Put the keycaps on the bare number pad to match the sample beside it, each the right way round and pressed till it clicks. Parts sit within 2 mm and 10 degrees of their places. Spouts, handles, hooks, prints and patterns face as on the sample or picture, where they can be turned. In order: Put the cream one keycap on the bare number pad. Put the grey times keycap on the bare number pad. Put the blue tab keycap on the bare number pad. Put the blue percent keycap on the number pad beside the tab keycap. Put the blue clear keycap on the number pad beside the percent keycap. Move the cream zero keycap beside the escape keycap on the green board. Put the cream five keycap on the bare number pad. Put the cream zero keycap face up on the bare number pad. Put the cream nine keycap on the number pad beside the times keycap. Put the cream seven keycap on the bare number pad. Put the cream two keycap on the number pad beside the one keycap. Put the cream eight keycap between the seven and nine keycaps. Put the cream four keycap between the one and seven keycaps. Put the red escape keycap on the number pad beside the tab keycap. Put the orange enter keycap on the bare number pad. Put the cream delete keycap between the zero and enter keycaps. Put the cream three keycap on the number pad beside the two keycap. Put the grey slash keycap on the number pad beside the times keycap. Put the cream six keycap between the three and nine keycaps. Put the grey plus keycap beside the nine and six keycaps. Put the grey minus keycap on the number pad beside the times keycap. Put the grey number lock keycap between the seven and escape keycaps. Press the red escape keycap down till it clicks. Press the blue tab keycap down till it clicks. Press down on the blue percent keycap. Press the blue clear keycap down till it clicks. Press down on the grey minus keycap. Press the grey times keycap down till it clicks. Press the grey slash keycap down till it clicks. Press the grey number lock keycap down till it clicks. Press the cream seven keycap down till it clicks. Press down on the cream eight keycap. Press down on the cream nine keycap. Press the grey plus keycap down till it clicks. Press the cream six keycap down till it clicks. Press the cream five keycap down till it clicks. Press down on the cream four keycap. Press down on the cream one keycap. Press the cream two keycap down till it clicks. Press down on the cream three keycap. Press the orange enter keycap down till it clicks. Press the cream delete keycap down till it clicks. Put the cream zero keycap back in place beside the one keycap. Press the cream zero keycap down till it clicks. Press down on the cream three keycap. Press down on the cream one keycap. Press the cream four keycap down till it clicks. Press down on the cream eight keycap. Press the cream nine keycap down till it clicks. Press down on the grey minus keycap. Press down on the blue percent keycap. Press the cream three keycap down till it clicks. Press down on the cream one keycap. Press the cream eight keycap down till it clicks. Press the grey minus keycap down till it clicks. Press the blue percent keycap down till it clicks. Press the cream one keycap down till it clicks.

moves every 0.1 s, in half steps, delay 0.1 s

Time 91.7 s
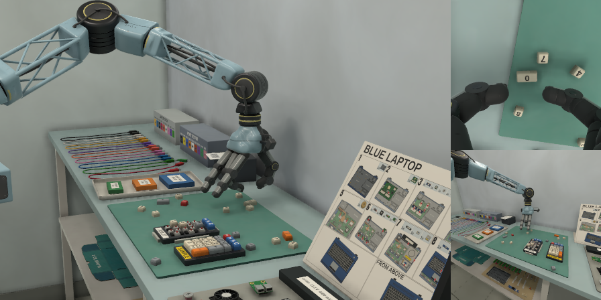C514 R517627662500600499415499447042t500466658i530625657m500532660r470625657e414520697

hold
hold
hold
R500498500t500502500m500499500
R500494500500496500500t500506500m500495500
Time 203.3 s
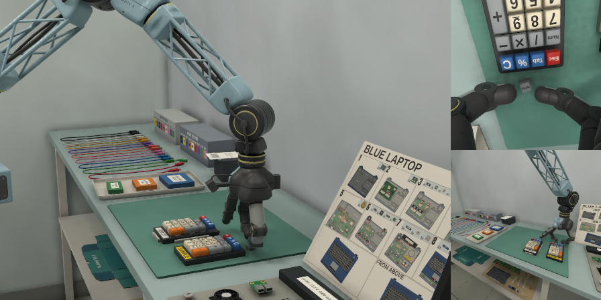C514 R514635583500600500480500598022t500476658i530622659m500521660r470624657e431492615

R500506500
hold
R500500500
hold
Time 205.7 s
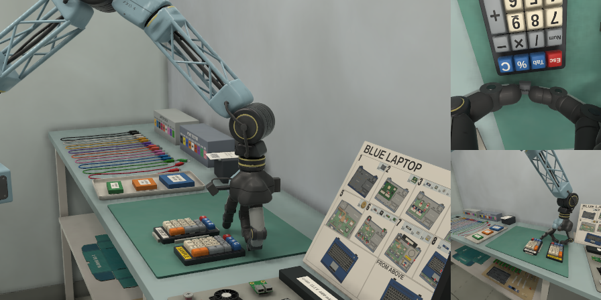C514 R515636583500600500480500598008t500482658i530615665m500513660r470616664e432493614

Ri500495504r500494504
hold
hold
hold
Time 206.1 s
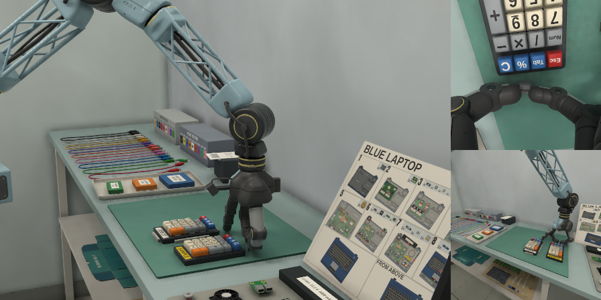C514 R515636583500600500480500598008t500482658i530612668m500513660r470611667e432493614

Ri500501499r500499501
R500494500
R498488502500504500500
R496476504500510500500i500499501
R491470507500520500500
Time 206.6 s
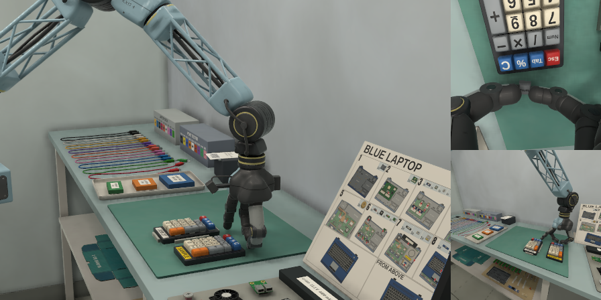C514 R514633583500600500483500599008t500482658i530613667m500513660r470611668e430491615

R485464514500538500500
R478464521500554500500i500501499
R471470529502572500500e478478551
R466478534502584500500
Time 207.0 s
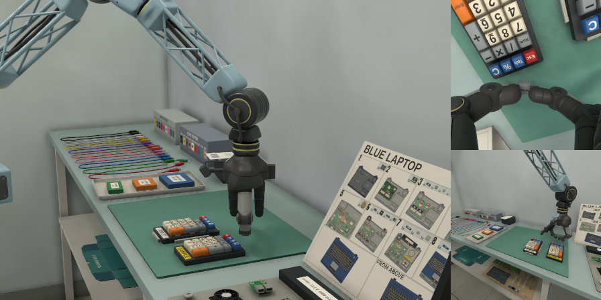C514 R510626587501600501520499598006t500483657i530612667m500512659r470611668e426486622

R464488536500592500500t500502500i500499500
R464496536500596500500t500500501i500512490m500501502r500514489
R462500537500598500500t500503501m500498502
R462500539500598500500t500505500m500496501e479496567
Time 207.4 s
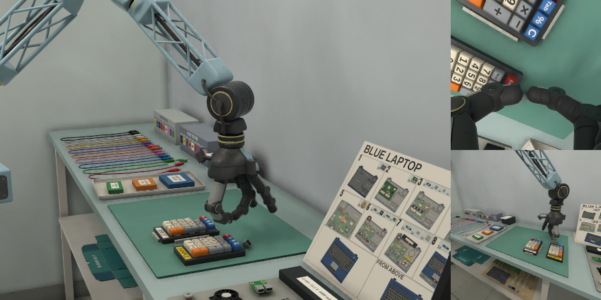C514 R502625595502600501578498562004t500484658i530621660m500511660r470621660e421483635

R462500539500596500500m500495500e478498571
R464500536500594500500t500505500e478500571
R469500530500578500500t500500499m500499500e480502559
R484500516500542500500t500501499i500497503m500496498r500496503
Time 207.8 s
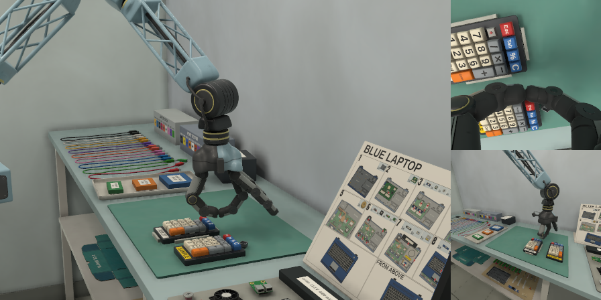C514 R494625602503600500600497497000t500488658i530624657m500508661r470624657e416483648

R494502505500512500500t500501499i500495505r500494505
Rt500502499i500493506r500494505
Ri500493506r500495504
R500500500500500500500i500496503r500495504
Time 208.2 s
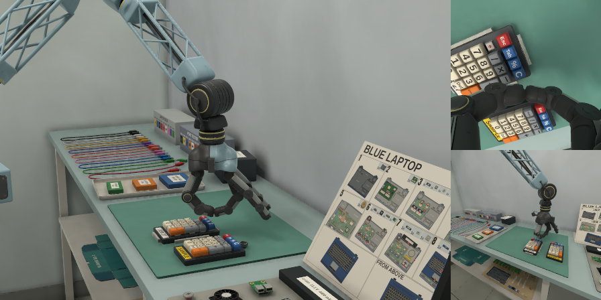C514 R494625603503600500600497496000t500487658i530617663m500507660r470617663e416483649

R500498498t500500499i500499500m500499498r500497502
R500496498500502500500t500495500i500504497m500505500r500503498
R507494493500514500500t500490501i500508493m500512500r500508494
R516494482500530500500t500490501i500507494m500513500r500509493
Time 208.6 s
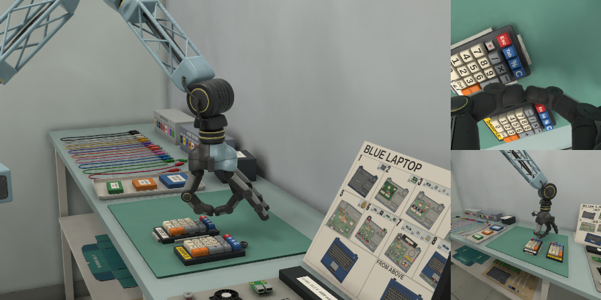C514 R495624602503600500600497492005t500484658i530621660m500512660r470619661e416483650

R527496469500550502500t500493500
R536498460500568504500i500503497
R541500453500578502500e544554515
R543502451500580502500e546556511
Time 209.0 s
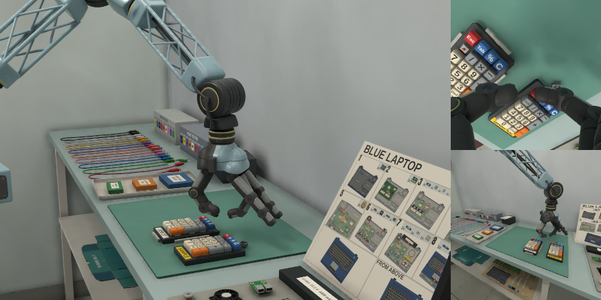C514 R502624594501600499586499449020t500477658i530620661m500521660r470625657e423491652

R539502455500574502500i500503497e545554503
R535506458500568502500e540550497
R525508469502550500500i500503497e530536497
R514506482500528498500i500506494e516520498
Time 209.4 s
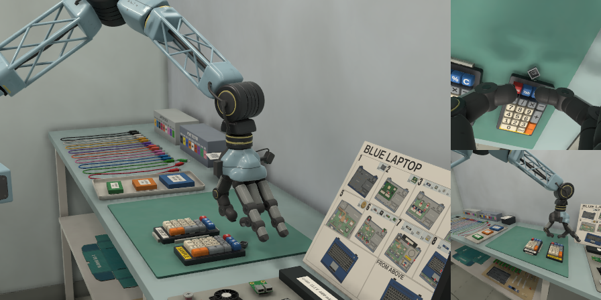C514 R509625585500600500550501414021t500476658i530618663m500521660r470625657e431502652

R506502495500510498500
hold
hold
R500500498500500500500
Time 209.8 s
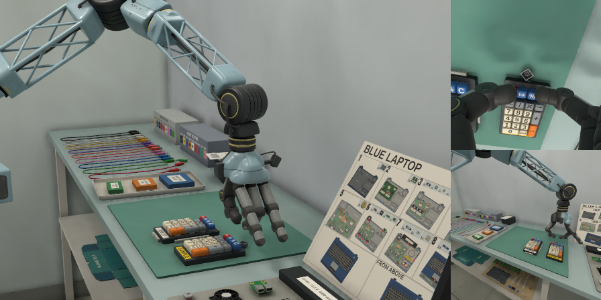C514 R509625585500600500548500412021t500476658i530619662m500521660r470625657e432502652

Rt500497500m500503500
R500500500496504504500
R502498502488516515500
R506502503477528529500
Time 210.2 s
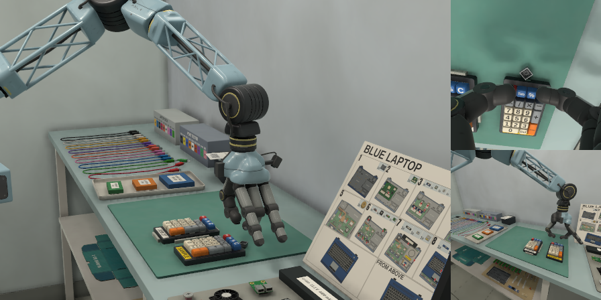C514 R509625585496600497544499410026t500474658i530619662m500524660r470625657e433505654

R509508505472534539500e543586521
R508512503473538545500e552578476
R508516499475538549500i500503497e559576437
R508524499480536551500e567586412
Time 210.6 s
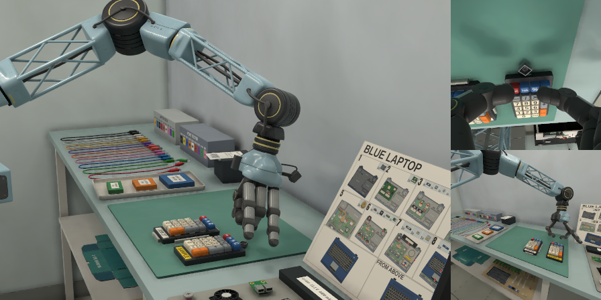C514 R510627585459590484518490402027t500474658i530618663m500524660r470625657e443522652

R508528499485530544500i500506495e558584411
R504528496493520527500e542564431
R500526498500510514500i500508493e522540459
R500526500501504506500i500503497
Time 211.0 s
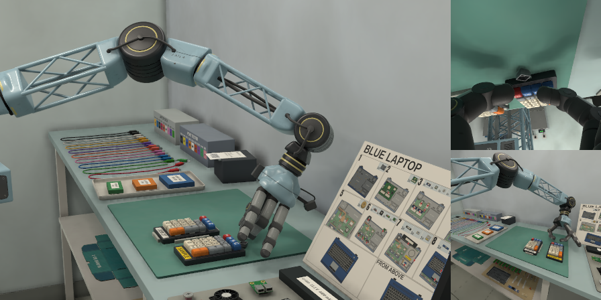C514 R511632585442580485507487401027t500473658i530624658m500524660r470625657e452535638

R500524502
R500518500
R500510500
hold
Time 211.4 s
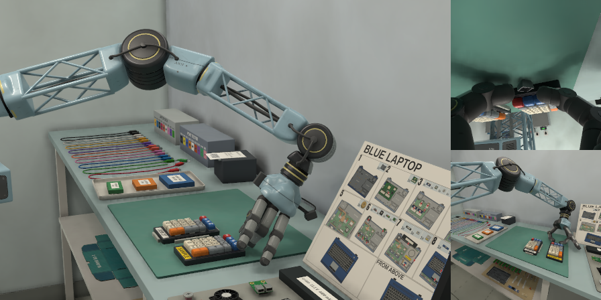C514 R511636585441580486507487401027t500473658i530624657m500524660r470625657e453538637

R500502500
hold
hold
hold
Re499508512
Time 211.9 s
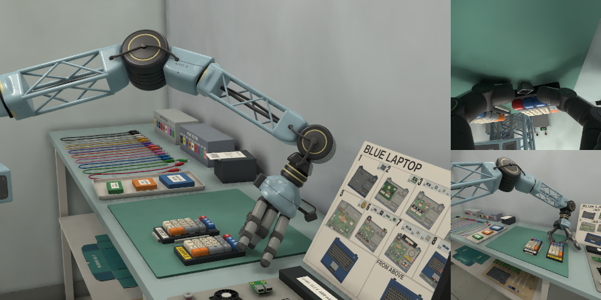C514 R511636585441580486507487401027t500473658i530624657m500524660r470625657e453538637

Re500518520
Re500522522
Rt500502500m500498500e500518518
Rt500505500m500495500
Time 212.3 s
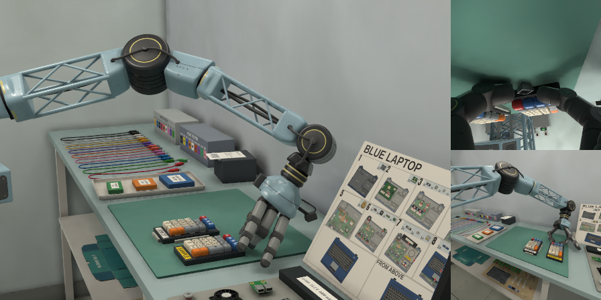C514 R511636585441580486507487401027t500474658i530624657m500524660r470625657e453542641

hold
Rt500504500m500495500
Rt500503500m500495500
Rt500503500m500495500
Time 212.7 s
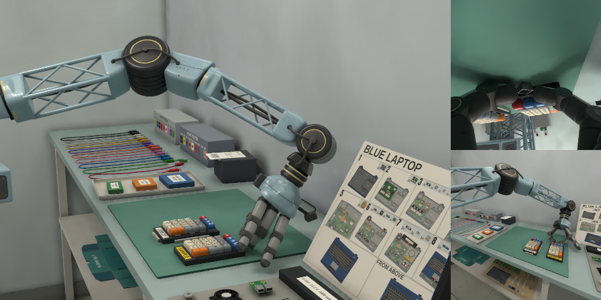C514 R511636585441580486507487401016t500478658i530624657m500518660r470625657e453542642

Rt500503500m500495500
Rt500500499i500499501m500498499r500499501
R500500500i500494505m500498498r500496504
Rt500502498i500493506m500496498r500494505
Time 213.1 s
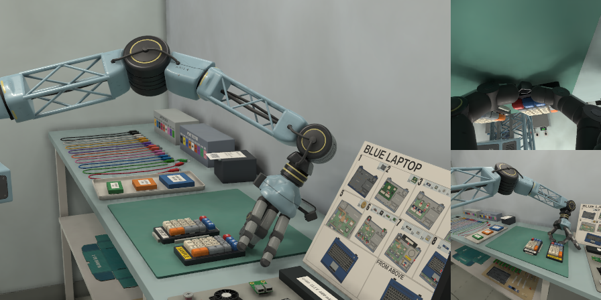C514 R511636585441580486507487401013t500479658i530623658m500516660r470624658e453542642

Ri500492506r500494505
Ri500493506
Rt500500501i500507494m500501501r500508493
Rt500501500i500505496m500499500r500507494
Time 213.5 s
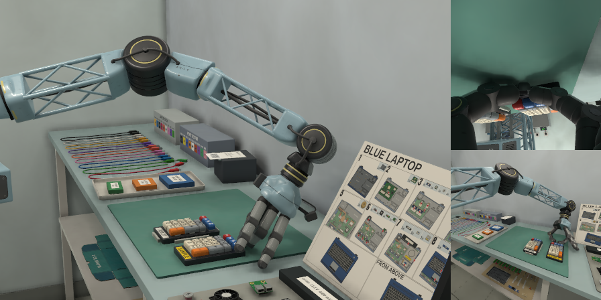C514 R511636585441580486507487401011t500480657i530618663m500514659r470616664e453542642

Ri500502498r500504497
Rt500502500i500499501m500498500r500499500
Rr500498501
R500496500i500500499r500498502
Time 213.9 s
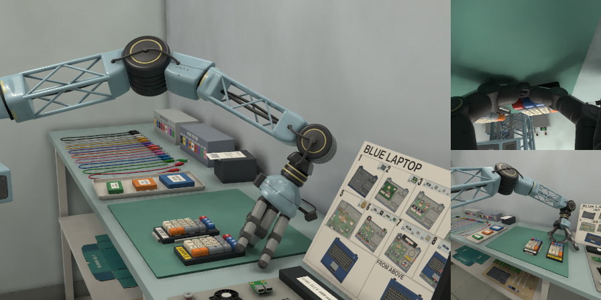C514 R511636585441580486507487401010t500480658i530618663m500514660r470618663e453542642

R500492500t500502499m500497499r500493505
R500490500t500502499i500499501r500494504
R500490502500498498500i500495504r500497502
R501488506499492492500r500498501
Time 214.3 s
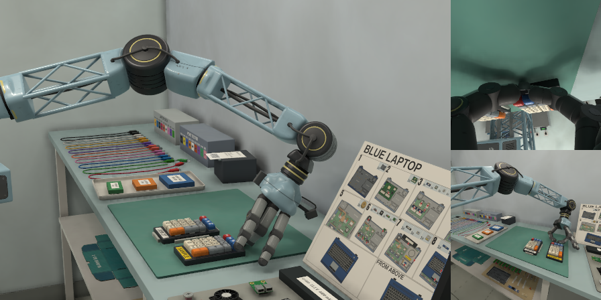C514 R511634585442580485508487401010t500480658i530614666m500514660r470612667e453541642

R501486512500482484500i500498501
R504484522501468474500i500499500
R505486526504456465500
R508490531508448461500i500498501e429402581
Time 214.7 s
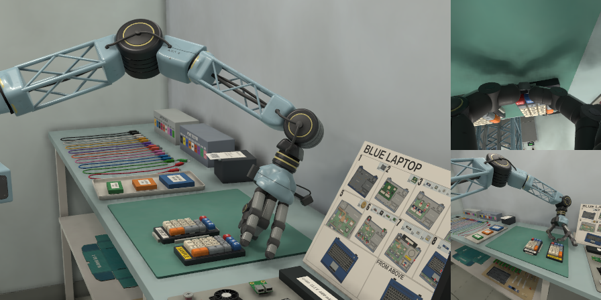C514 R513632589460589477525486404010t500480658i530612667m500514660r470610668e445527653

R508494533511444456500e427416583
R508496531515446458500e430418558
R507496527518448460500e439406509
R509498523522450463500e449394459
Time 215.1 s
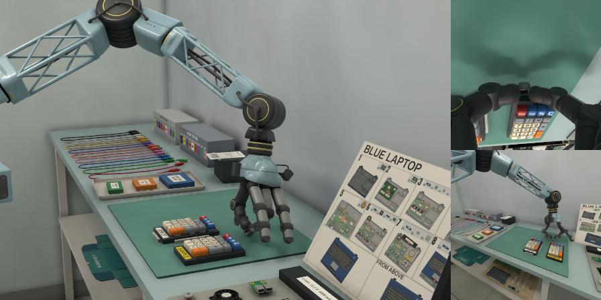C514 R515632596500598480559484421010t500480658i530611667m500514660r470610668e431509663

R507500523523454469500
R506500519523460473500
R508500517524462477500
R508498517524464479500e486444395
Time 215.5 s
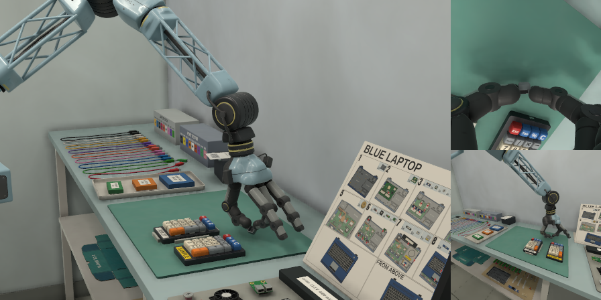C514 R518632600521598499577482439010t500480658i530611667m500514660r470610668e425491646

R508498519526464481500e493464406
R508500519528464483500e505482417
R510500515530462484500e514498428
R512500517533460486500e523514439
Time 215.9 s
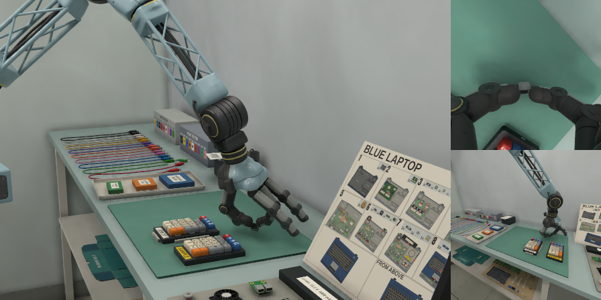C514 R519632604529594520588482455010t500480658i530611667m500514660r470610668e426487630

R514502521539454488500e540538443
R519506524543450487500e550554430
R518508518539456492500e550558428
R512508513532468496500e545556449
